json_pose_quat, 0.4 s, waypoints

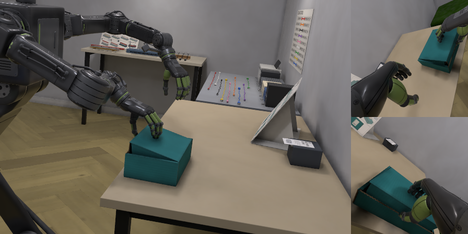R 452 18 867, 26 -3 -97, 96 -7 26, 57, tips 16 10 125, 21 82 125, 4 84 125, -12 80 122, -28 81 110. L 497 268 964, 0 1 -100, -77 64 0, 57, tips 15 -11 124, 21 -83 125, 4 -83 125, -12 -83 122, -28 -85 109. Base. Camera 659 -1290 1293, -9 96 -26, 99 12 11
{"right": {"position": [0.452, 0.018, 0.867], "rotation": [0.099, 0.728, 0.673, 0.086], "gripper": 0.057, "thumb": [0.016, 0.010, 0.125], "index": [0.021, 0.082, 0.125], "middle": [0.004, 0.084, 0.125], "ring": [-0.012, 0.080, 0.122], "little": [-0.028, 0.081, 0.110]}, "left": {"position": [0.497, 0.268, 0.964], "rotation": [0.002, -0.424, 0.905, 0.003], "gripper": 0.057, "thumb": [0.015, -0.011, 0.124], "index": [0.021, -0.083, 0.125], "middle": [0.004, -0.083, 0.125], "ring": [-0.012, -0.083, 0.122], "little": [-0.028, -0.085, 0.109]}, "base": [0.000, 0.000, 0.000]}

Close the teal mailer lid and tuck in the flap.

{"right": {"position": [0.439, 0.019, 0.845], "rotation": [0.018, 0.732, 0.681, 0.014], "gripper": 0.075, "thumb": [0.016, 0.002, 0.125], "index": [0.021, 0.092, 0.125], "middle": [0.004, 0.093, 0.125], "ring": [-0.012, 0.091, 0.122], "little": [-0.027, 0.090, 0.109]}, "left": {"thumb": [0.015, -0.011, 0.125]}}
